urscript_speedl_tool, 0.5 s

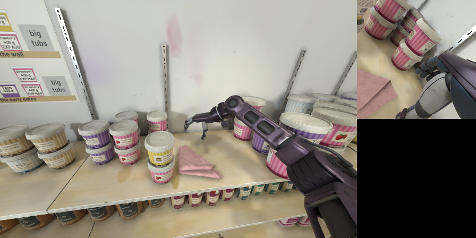R 70 281 456, -27 96 10, -87 -28 40, 72, tips 13 -3 104, 17 82 105, 4 82 105, -11 83 103, -23 80 90. Base. Head 7 25. Camera 1690, 0 42 91, 100 0 0

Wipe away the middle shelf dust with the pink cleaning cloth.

speedl(in_tool([0.009, 0.013, 0.012, 0.15, -0.05, -0.49]), a=5)
rq_move(26)
set_thumb([0.000, 0.000, 0.000])
set_index([0.000, 0.000, 0.000])
set_middle([0.000, 0.000, 0.000])
set_ring([0.000, 0.000, 0.000])
set_little([0.000, 0.000, 0.000])
set_base([0.000, 0.000, 0.000])
set_head([0.00, 0.00])
